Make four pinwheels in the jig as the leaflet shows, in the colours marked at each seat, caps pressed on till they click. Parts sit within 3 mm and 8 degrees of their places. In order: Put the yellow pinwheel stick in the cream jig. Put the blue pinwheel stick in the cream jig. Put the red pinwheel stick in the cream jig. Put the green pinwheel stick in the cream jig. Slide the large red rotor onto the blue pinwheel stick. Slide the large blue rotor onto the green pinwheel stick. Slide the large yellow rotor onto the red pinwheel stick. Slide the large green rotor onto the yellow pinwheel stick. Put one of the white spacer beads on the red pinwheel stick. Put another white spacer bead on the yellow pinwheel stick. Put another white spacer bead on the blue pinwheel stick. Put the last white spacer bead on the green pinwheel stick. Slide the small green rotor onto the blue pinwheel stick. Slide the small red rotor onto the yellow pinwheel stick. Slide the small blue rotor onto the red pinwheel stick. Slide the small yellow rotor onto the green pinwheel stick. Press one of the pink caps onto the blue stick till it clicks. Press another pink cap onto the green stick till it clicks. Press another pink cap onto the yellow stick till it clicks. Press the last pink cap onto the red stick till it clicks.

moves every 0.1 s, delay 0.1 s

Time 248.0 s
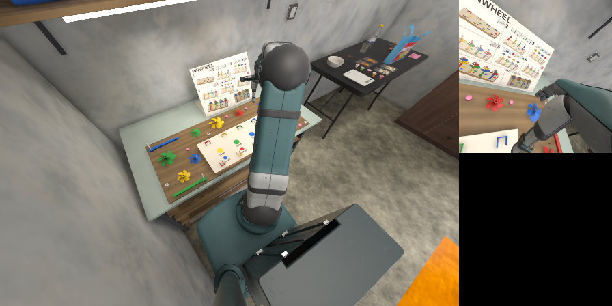C556 R531635437500600500508500600096t515488623i521606624m504606625e525545328

hold
Rm500498500
Ri498500500m500481499
Ri496500500m500456485
Ri495500500m501444462
Ri496500500m502456456
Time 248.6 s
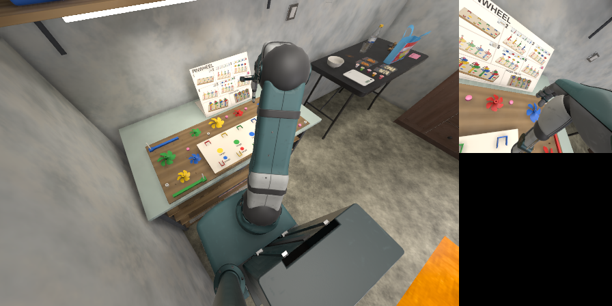C556 R531635437500600500508500600087t515488623i519605624m504575619e525545328

Rm502480467
Rm501495485
Rm501498493
Rt500501501i500498501m500500495
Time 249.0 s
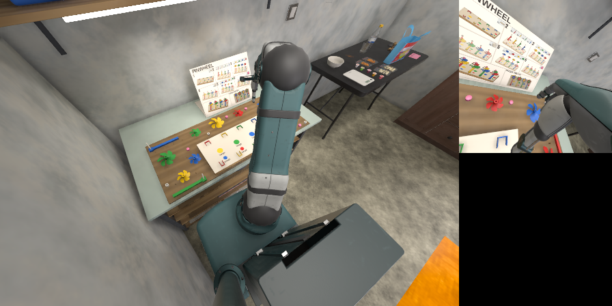C556 R531635437500600500508500600072t515488623i516605624m506544579e525545328

R499500499t500511501i500483501m500500496
R498499497499498499500t500512501i500484501
R496498495498496498500t500513501i500487500
R494498492496494497500t500509501i500489500
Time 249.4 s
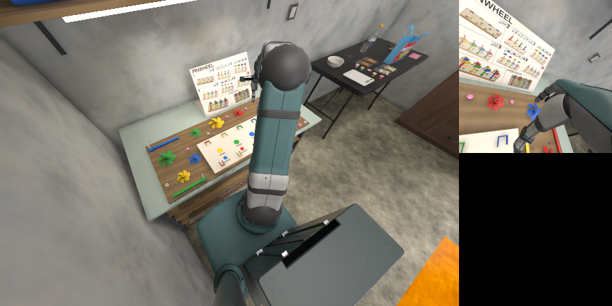C556 R531635436501600499507501600055t515496624i516590625m506544574e525545328

R492498488494492496500i499487500
R489496484493489495500t500503498i500487500
R487497481492487494500t500507499i500488500
R487499480492486494500t500510500i500488500
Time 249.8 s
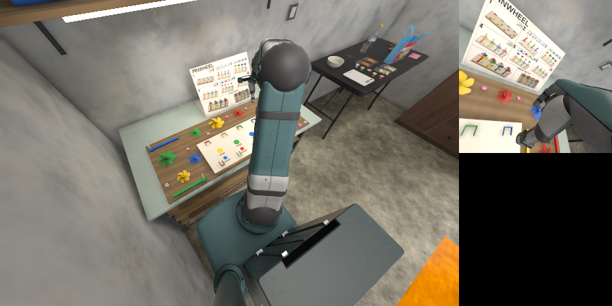C556 R527633431509599492494509599040t515505625i515576625m506544574e524544326

R486504480491485494500t500511500i500489500
R486510479491485494500t500511500i500495500
R486517479491485495500t500510500i500497500
R486522480492485495500t500511500
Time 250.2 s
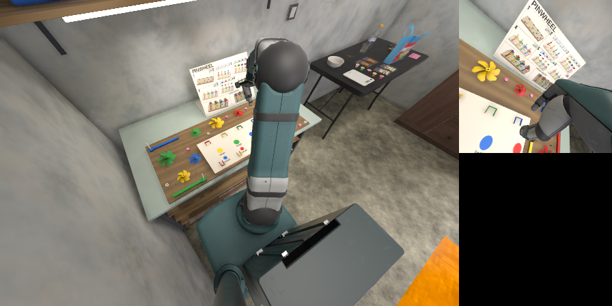C556 R523636422520596483474522594022t515517625i515566626m506544574e522542324

R486526481492485495500
R487527482492486496500t500510498i501488497m500500499
R488526483493487496500t500505500i500499500m500500501
R490521486495489497500t501512497i502489497m500500499
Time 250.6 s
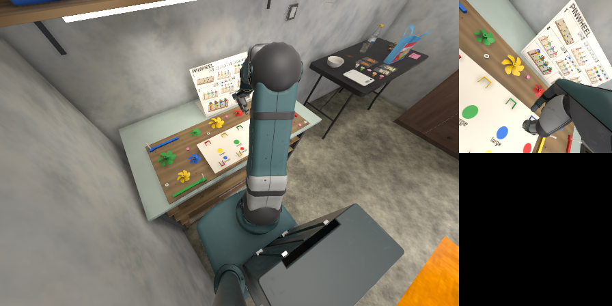C556 R518646414531592478457534584009t515528624i516560624m506544574e520543326

R493515490496493498500t502521493i503484493m500500497
R495509494497496499500t499499501i499505501m500500501
R497505497t499492502i498511503m500500501
R499502499500499500500
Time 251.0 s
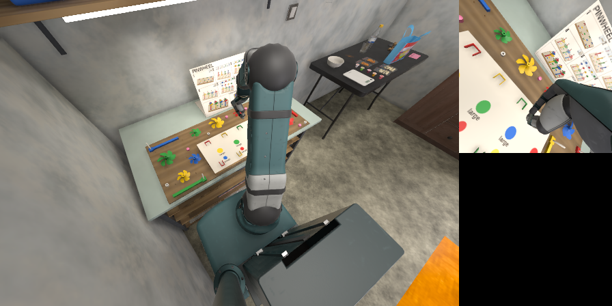C556 R515652410535590476450540577000t516537622i517555623m506544573e519545328

R500500499
hold
hold
hold
hold
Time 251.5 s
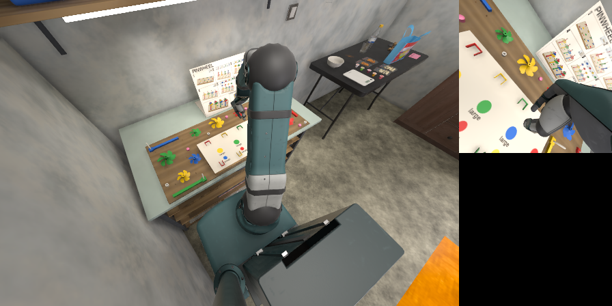C556 R515652410536591477450539577009t515529624i515564625m506544574e518545328

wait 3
R505500505499500500500
R513501511499500499500
R524503520498501499500
R534504527497501498500
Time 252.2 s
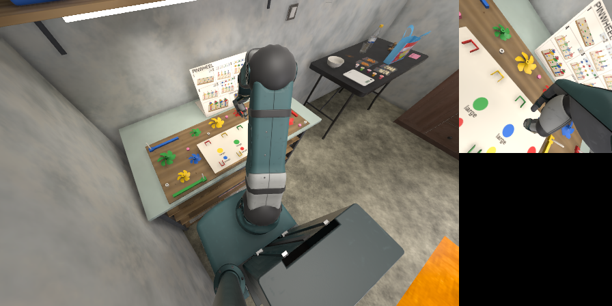C556 R519652413536590476450541577009t515529624i515564625m506544574e519546329

R541506532
R543509534498500498500
R544510534497500498500
R544511535497499498500
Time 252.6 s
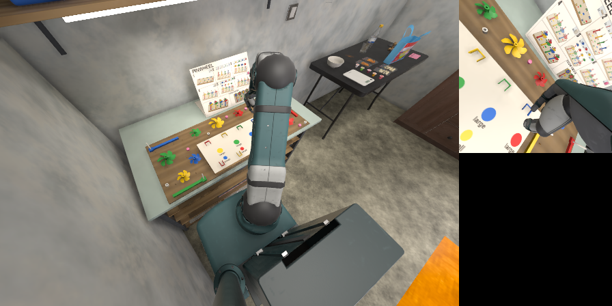C556 R535655426538588471452545575009t515529624i515564625m506544574e525555341

R543512534497498499500
R542513533498498499500
R537515528498499499500
R529516522499499499500
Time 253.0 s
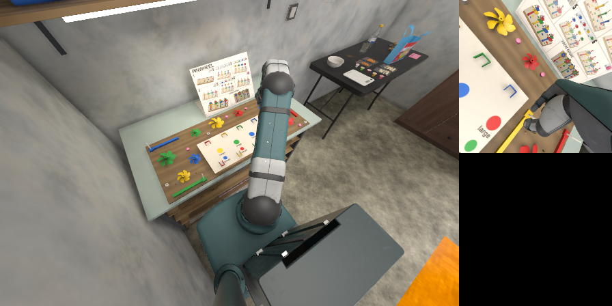C556 R553660440540586468452550572009t515529624i515564625m506544574e533572353

R517514513
R508510506
R503505502
hold
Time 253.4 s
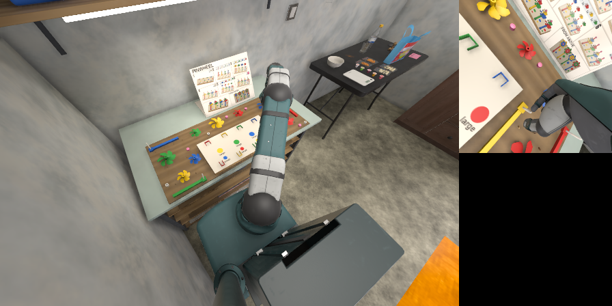C556 R559666445541585467452551571009t515529624i515564625m506544574e537584359

hold
hold
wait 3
R499502501
R499506502
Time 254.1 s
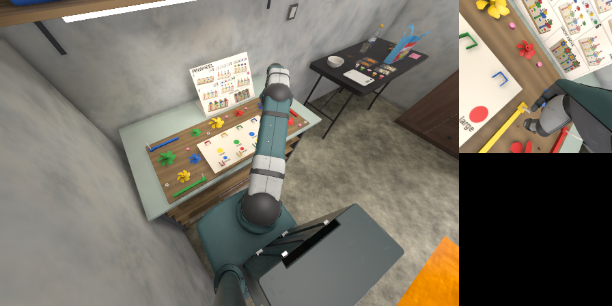C556 R559666445541585468452550572009t515529624i515564625m506544574e537584359

R499512503499499500500
R499517503
R500516502500500500500
R500511500
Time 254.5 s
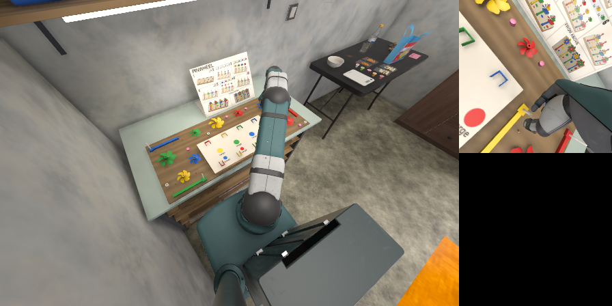C556 R559671446541585467451551571009t515529624i515564625m506544574e537588360

R500505499
hold
hold
hold
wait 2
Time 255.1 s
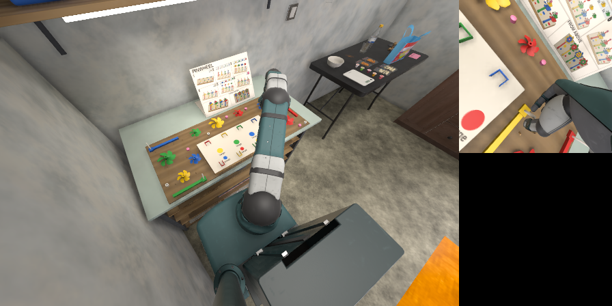C556 R559673446541585468451551571009t515529624i515564625m506544574e537589361

hold
R501500501
Rt500505500i500495500
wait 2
Rt500504500i501495500
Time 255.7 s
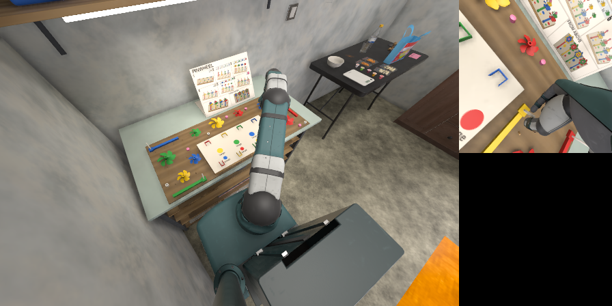C556 R559673446541585468451551571005t515532624i515561626m506544574e537590361

Rt500503500i501495500
Rt500503500i501495500
Rt500501500i500497499
Rt500502499m500500498
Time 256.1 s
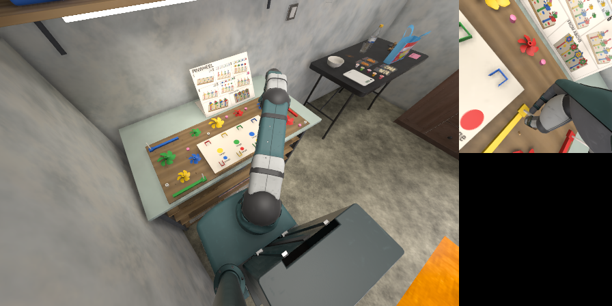C556 R559673446541585468451551571001t515534624i516557626m506544574e537590361

R500499500m500500497
R500498500i500499499
R500496500t500503499i500497499m500500498
R500493500501500500500
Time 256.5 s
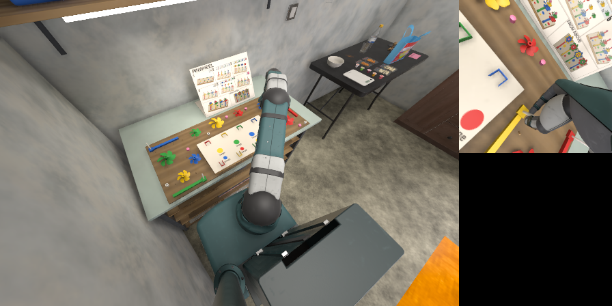C556 R559673446541585468451551571000t515535624i516556625m506544572e537589361

R500490499
R500488499502500500500
R500488500
R500491500501500500500
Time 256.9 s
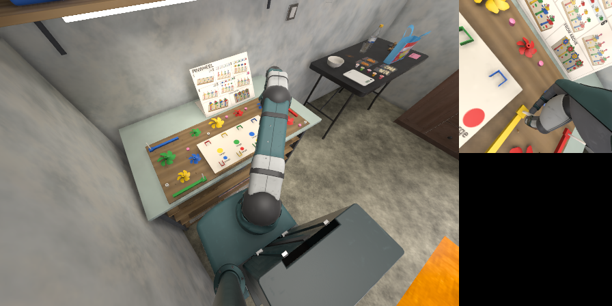C556 R559669446541586469451550572000t515535624i516556625m506544571e537586360

R500494500
hold
hold
hold
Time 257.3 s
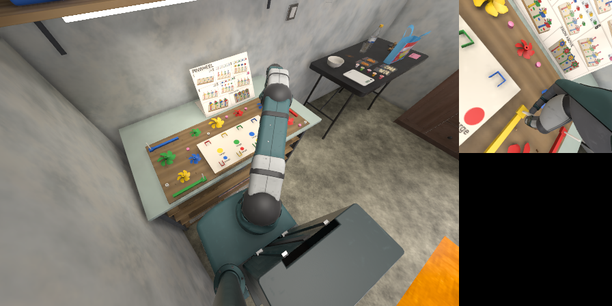C556 R559667446542586470452549572000t515535624i516556625m506544571e537584359

R497498498t500504499i500497499m500500499
R493496495t501505499i501496499m500500498
R485493490501501500500m500500497
R478492485501502501500i501495499m500500497
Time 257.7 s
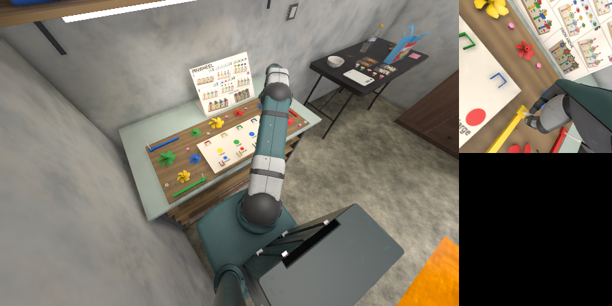C556 R557666445541586470451549572000t515536624i516556625m506544570e536582358

R469491480501502501500
R462491476501502501500t500504499
R457491473502502502500m500500499
R456493472
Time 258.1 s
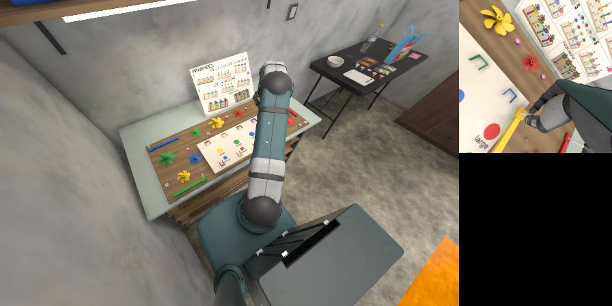C556 R546663437539587471453547575000t516536624i516555626m506544567e531569352

R455495472501501502500
R455496472501501502500
R455496472501501502500
R455497471501500502500
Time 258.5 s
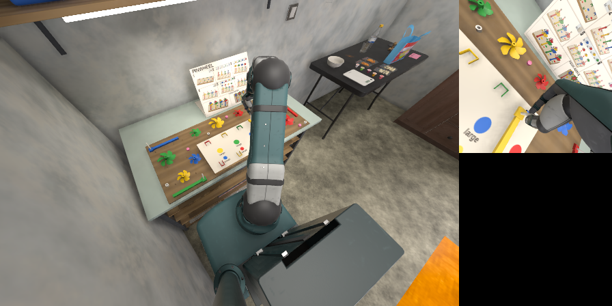C556 R527660426537589472453543577000t515536624i516555626m506544567e523557343

R454499472501500502500
R454501472501500503500
R455503472
R458504473500499502500
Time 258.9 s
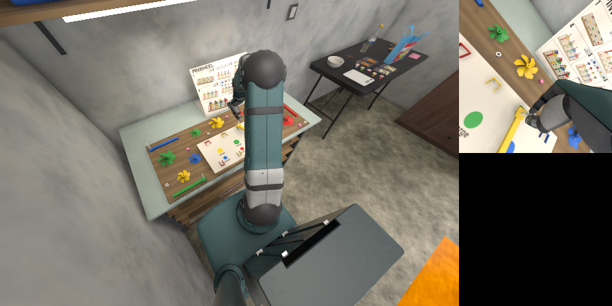C556 R509660414534591475451540577000t515536624i517555626m506544567e516550335

R463504477500499502500
R469503482501499502500
R479502487t502505499
R487501492
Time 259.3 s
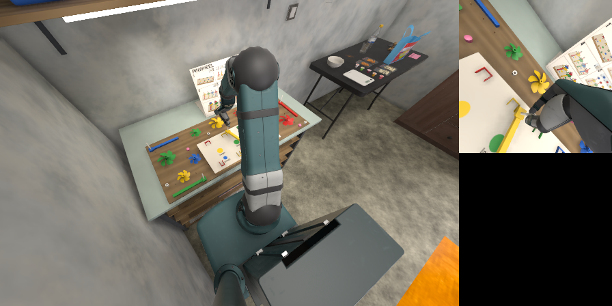C556 R494662404531592476449538577000t515536624i517555626m506544567e510547330

R493500496
R497500499500500500500
hold
hold
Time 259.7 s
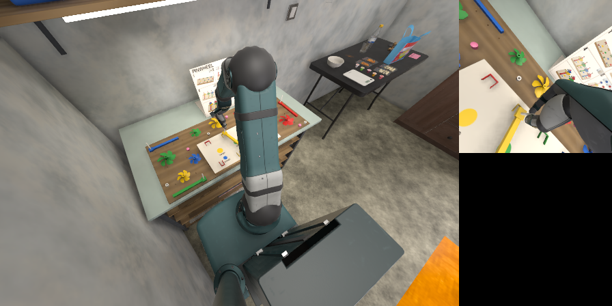C556 R490662402530592476448537577000t516537624i516555626m506544567e509546328

hold
hold
hold
R500500500499501500500
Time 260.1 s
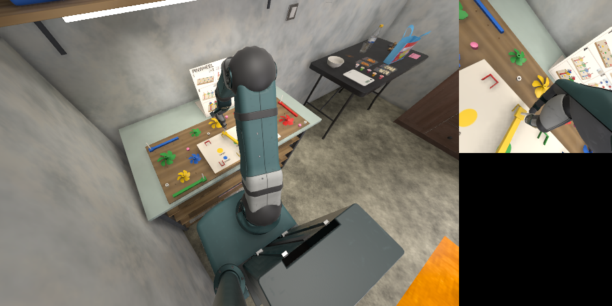C556 R490662402530592476448537577000t516537624i516555626m506544567e509546329

R500500500499502500500
R501501501499504501500
R502501501499505501500
R502501501499506501500
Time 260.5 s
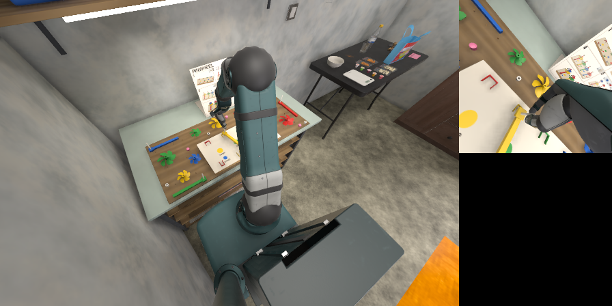C556 R490662402529592474450538578000t516537624i516555626m506544567e509546329

R501501501499507501500
R501501501499507501500
R502502501499507501500
R502502501499507501500
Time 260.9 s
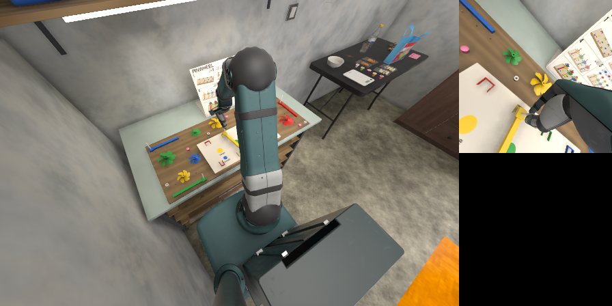C556 R491662402525592470457538582000t516537624i516555626m506544567e510547330

R501501501499506501500
R501501500499504501500
R501501500499503500500
hold
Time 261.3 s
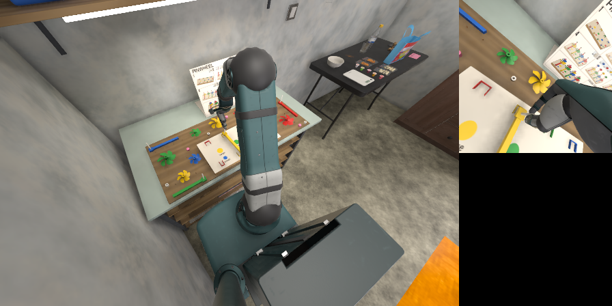C556 R491663403521592467463539585000t516537624i516555626m506544567e510547330

hold
R500499500500500500500
hold
R500500500
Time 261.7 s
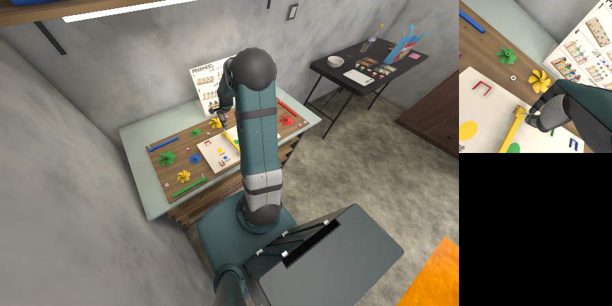C556 R491663403520592466464539585000t516537624i516555626m506544567e510548331

hold
hold
hold
hold
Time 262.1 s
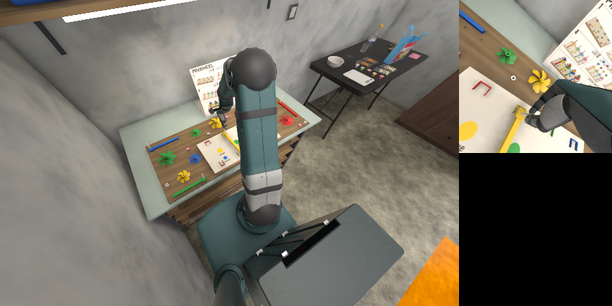C556 R491663403520592466464539585000t516537624i516555626m506544567e510548331

hold
R500500500501501500500
R500501500
R500502500
R500503500500500500500
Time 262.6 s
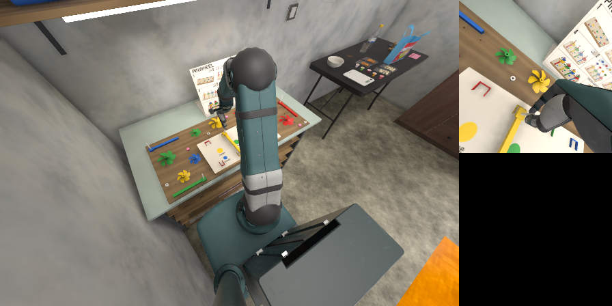C556 R491663403519592467465538585000t516537624i516555626m506544567e510547331

R500504500
R500506500
R500506500
R500504500
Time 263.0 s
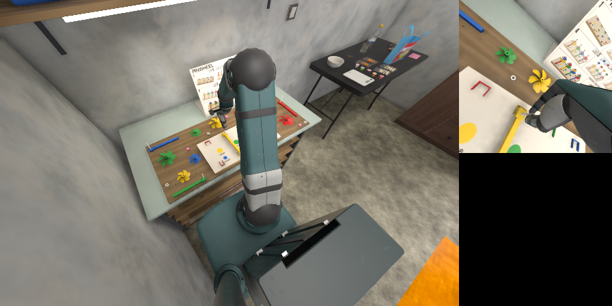C556 R491665403519592467465538585000t516537624i516555626m506544567e510548332

R498502500
R495501500500499500500
hold
hold
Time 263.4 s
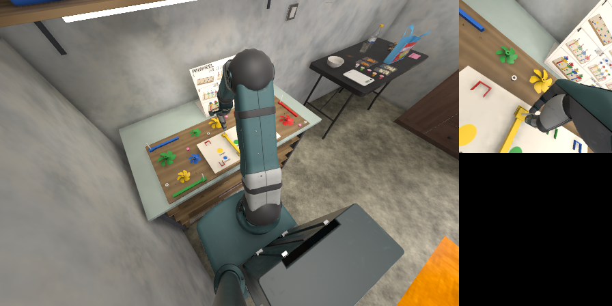C556 R490666403519592467464538585000t516537624i516555626m506544567e509549332

hold
hold
hold
Rt500502499i500497499
Rt499500500i500499500
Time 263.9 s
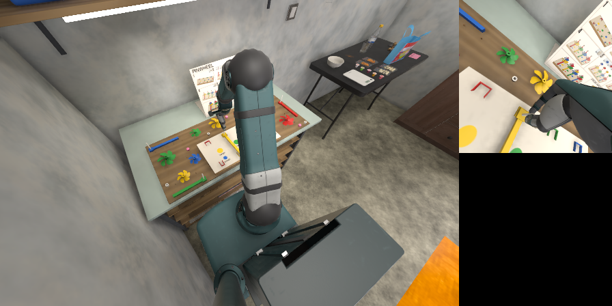C556 R490666403520592467464538585000t516537624i516555626m506544567e509549332

Rt500498500i500502500
Rt500496500i500505500
Rt500493500i499509499m500500502
Rt500493500
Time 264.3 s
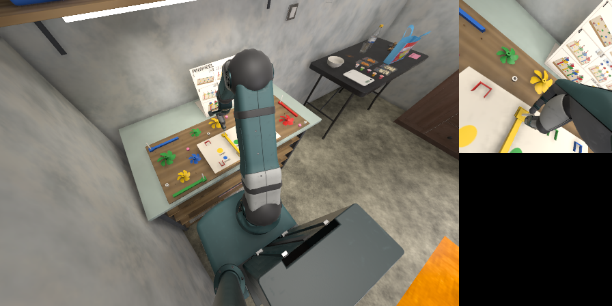C556 R490666403520592467464538585002t516533624i516558626m506544567e509549332

Ri499505500m500500502
Rt500499500m500500502
Rm500500502
Rm500500502
Rm500500502
Rm500500502
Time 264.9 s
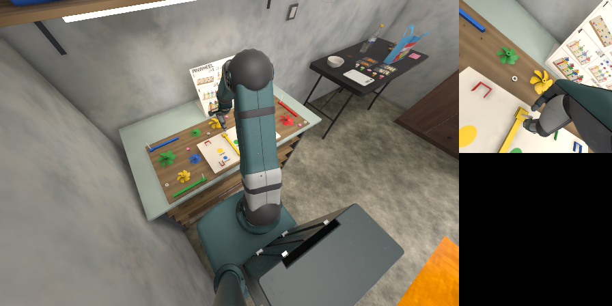C556 R490666403520592467464538585011t516529624i515565625m507544571e509549332

Rm500500502
Rm500500502
Rm500500502
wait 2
R500492500
R498484500500499500500
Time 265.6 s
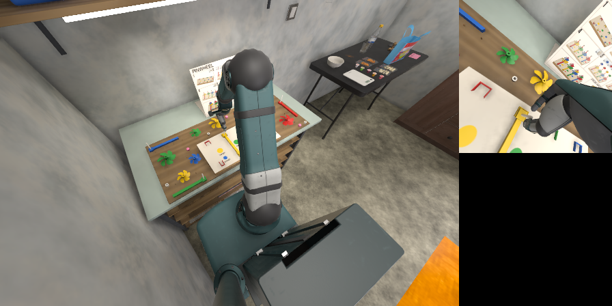C556 R490666403520592467464538585010t516529624i515565625m507544574e509549332

R489478498500494499500
R478477495500489498500
R463485491500482497500
R451495487499475496500
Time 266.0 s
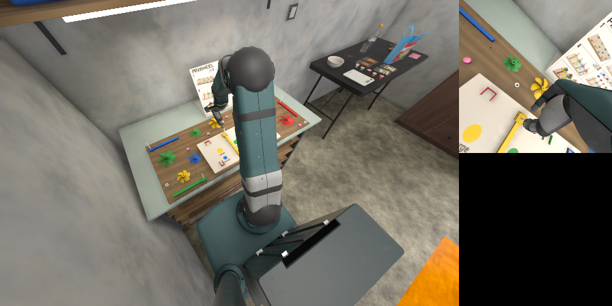C556 R484657402525592470455539581010t516529624i515564625m507544574e508546328

R444502485499472496500
R442503485500471496500
R441503484500471496500
R441503484500472496500
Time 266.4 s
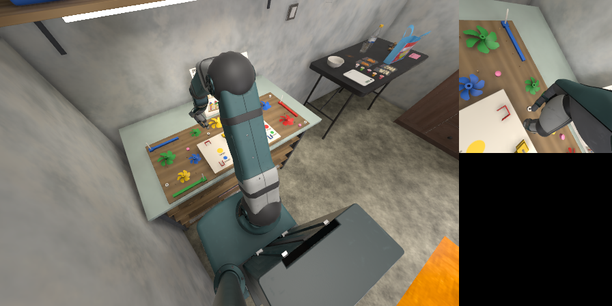C556 R462658396540590483429543556010t516529624i515564625m507544574e499548327

R441503484500472496500
R442503483501472497500
R443504483501473497500
R443503484501474497500
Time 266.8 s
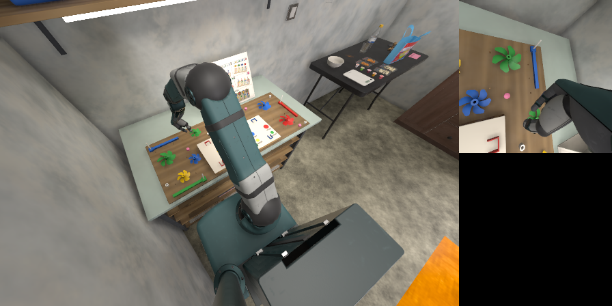C556 R438659390548587501415547524010t516529624i515564625m507544574e487553327

R443503484501474497500
R444503484501474497500
R445504483501474497500
R445504484501475497500
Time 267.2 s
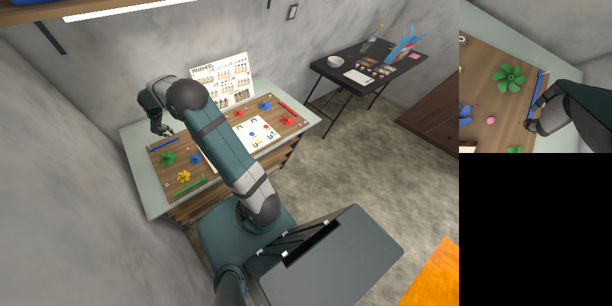C556 R415660385549585521414551492010t516529624i515564625m507544574e474561326

R445503484501476497500
R446503485501476497500
R453507487501479498500
R464510490501484499500
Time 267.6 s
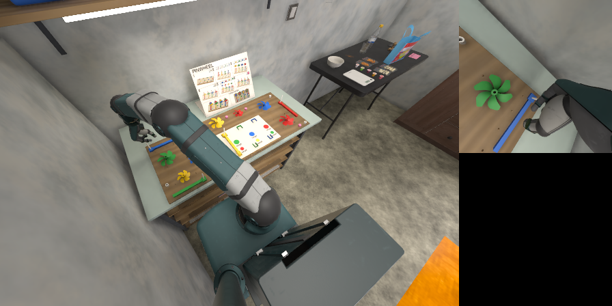C556 R392661379542583538425555463010t516529624i515564625m507544574e461574325

R479511494501491499500
R490509497500496500500
R497506500
hold
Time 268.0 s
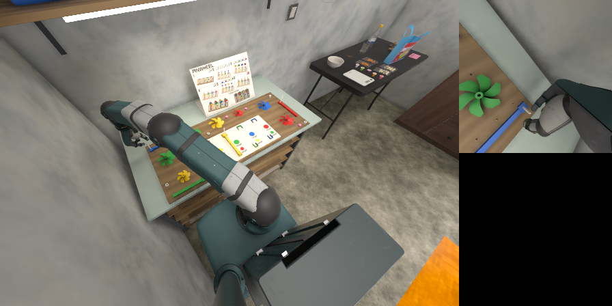C556 R384666377538582543431556455010t516529624i515564625m507544574e455584324

hold
hold
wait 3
R500502500
R500506500
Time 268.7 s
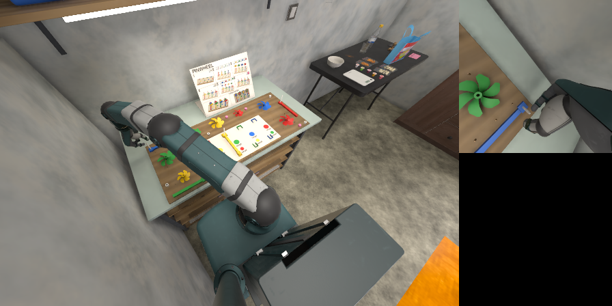C556 R384666377538582543430556455010t516529624i515564625m507544574e454584324

R499512501
R499517501500501500500
R500515501
R500510500
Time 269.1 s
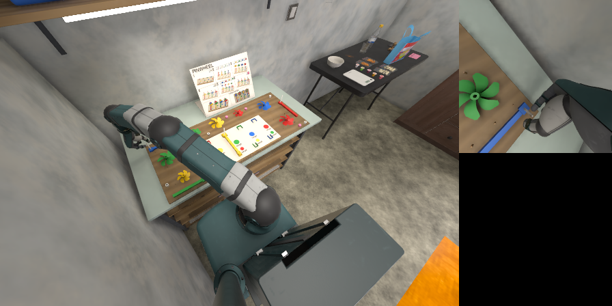C556 R384671377538582543430556455010t516529624i515564625m507544574e454587325

R500505500
hold
hold
hold
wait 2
